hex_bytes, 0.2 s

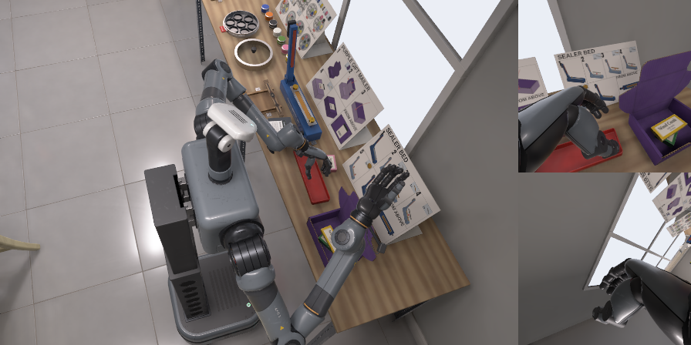R 439 959 550, 38 -90 20, 38 35 86, 34, tips 17 21 124, 26 72 124, 6 72 124, -15 72 121. L 325 1456 850, 14 87 -48, -96 -1 -29, 54, tips 17 -11 124, 27 -81 125, 6 -82 125, -16 -82 121. Base. Camera 2458, 5 86 50, 100 -6 0

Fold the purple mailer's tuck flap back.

ABB8E67578BAD7EC3FA45800800800800800800800800800800800800800800800800800800700800800800800800800800800800800800800800800800
